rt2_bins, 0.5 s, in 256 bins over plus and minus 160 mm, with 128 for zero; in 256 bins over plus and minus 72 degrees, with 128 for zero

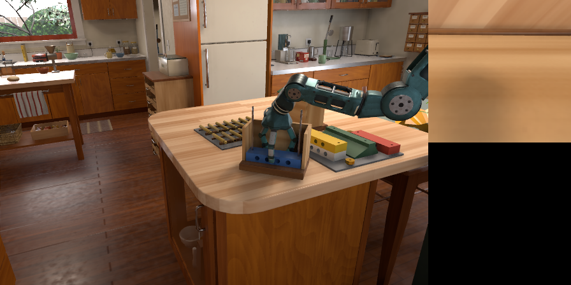R 401 -370 959, 2 1 -100, -24 97 0, 67, tips 0 -39 151, 32 19 151, -42 24 153. Base. Camera 938 431 1377, -34 -87 -37, -92 38 -3

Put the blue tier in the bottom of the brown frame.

0 128 128 128 128 128 128 115 128 115 131 145 138 131 115 136 130 128 128 128
